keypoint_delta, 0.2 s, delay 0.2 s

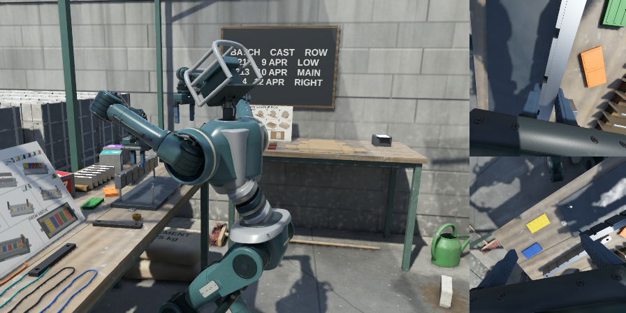R -233 192 1700, 0 100 0, -46 0 -89, 110. L -394 364 1460, 1 100 1, -99 1 17, 24. Base. Camera 475, 0 21 98, 100 -2 0

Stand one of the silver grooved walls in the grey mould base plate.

R500500500 L501501500522500496475501504 B500500500
